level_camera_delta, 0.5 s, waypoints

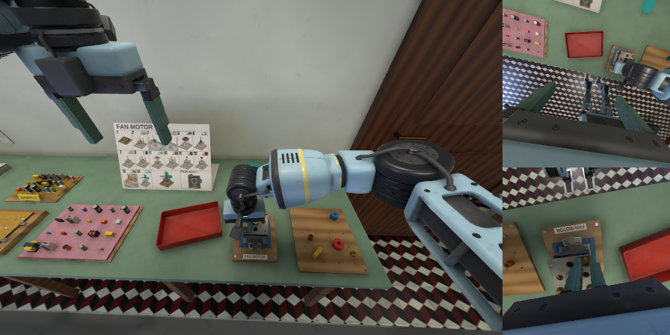R -18 500 266, 1 100 0, -100 1 -5, 14. L -201 145 239, 0 100 0, 100 0 -3, 110. Base. Head 2 42. Camera 608, 0 67 74, 100 0 0

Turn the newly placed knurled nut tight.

R500499501501629500495 L500500500
